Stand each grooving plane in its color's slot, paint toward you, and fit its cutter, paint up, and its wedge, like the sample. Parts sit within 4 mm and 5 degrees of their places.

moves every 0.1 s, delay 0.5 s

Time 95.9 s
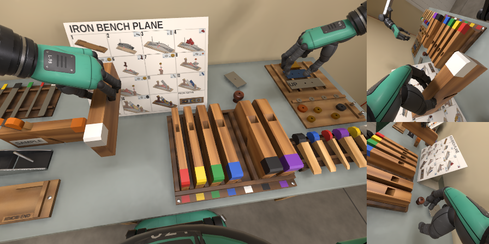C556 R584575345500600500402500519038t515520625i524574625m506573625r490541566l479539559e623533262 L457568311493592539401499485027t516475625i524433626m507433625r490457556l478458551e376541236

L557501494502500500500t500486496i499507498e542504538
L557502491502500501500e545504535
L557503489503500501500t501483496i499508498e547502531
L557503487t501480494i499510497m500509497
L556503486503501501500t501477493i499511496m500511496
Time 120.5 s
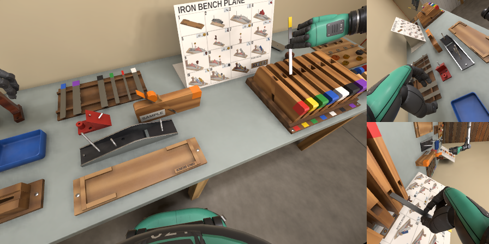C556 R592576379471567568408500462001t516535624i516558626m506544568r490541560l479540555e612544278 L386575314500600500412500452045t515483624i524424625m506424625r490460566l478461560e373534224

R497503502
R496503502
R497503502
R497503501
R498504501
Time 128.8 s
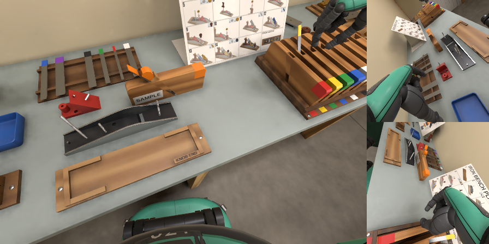C561 R585556337500600501402500520008t515530625i516563625m506544574r490540566l478539560e625529256 L388556307500600500412500452072t515513623i515394623m507457574r490460566l478461560e373528219

hold
hold
hold
L502502505500501500500t500498501i500502501
L504504511t500495502i500505502
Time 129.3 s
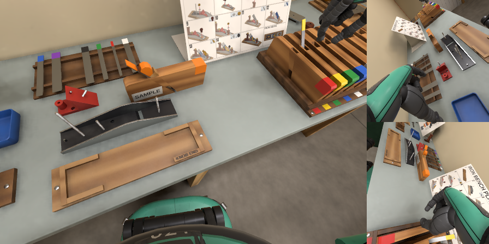C561 R585554336500600501402500520008t515530625i516563625m506544574r490540566l478539560e625528256 L388554307500600500412500452072t515513623i515394623m507457574r490460566l478461560e373528219

L505505516500502500500
L505505517t500498500i500504501
L505505516500501500500t500497500i500503500
L505505516500501500500t500495501i500504501m500500499r500500499l501500499
L505505516t500497500i500501500m499500500r500501500l501500500
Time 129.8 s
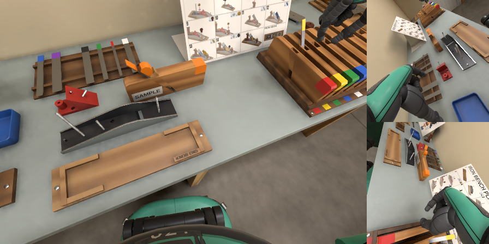C561 R585554336500600501402500520008t515530625i516563625m506544574r490540566l478539560e625528256 L388555308500600500412500453071t515512623i515395624m507457574r490460566l478461560e373528220

L505505516500502500500t500498500i500502500r500501500
L505506516t500495501i500505501m500500498r500500498l500500498
L505506517t500496500i500503500m501500500r500499500l500501500
L505505517501501501500m500500501l500500501
L505504516501502501500t500496499i500503499l500500501
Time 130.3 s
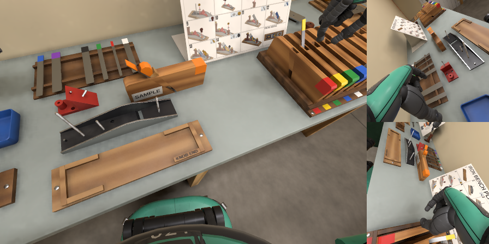C561 R585554336500600501402500520008t515530625i516563625m506544574r490540566l478539560e625528256 L391557316500600500411500455060t515504625i515402626m507457574r490460566l479461559e375531229

L505505516i500502499
L505505516500501500500t500496500i500505500
L505506516500501500500t500495500i500505500
L505505516500502500500t500495500i500505500
L505505517t500495500i500504500
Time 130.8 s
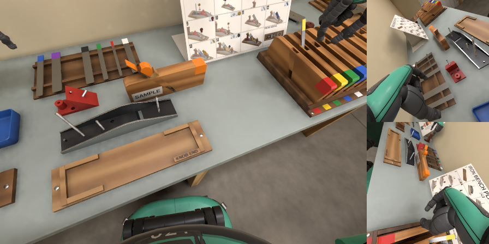C561 R585554336500600500402500520008t515530625i516563625m506544574r490540566l478539560e625528256 L393560325500600500410500457053t515499625i515407626m506457574r490460566l479461560e377534238

L504505517500501500500t500496500i500505500
L505506516500501500500t500496500i500505500
L505507516501502500500t500496500i500505500
L505509516i500505500
L504512516t500494500i500505500
